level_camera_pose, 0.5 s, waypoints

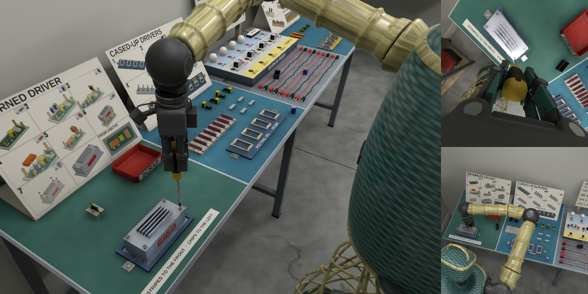R -86 505 589, 0 100 0, -2 0 100, 31. Base. Camera 726, 2 62 78, 100 -3 0
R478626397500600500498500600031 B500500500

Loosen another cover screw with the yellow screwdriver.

R478626397500600500585500553025
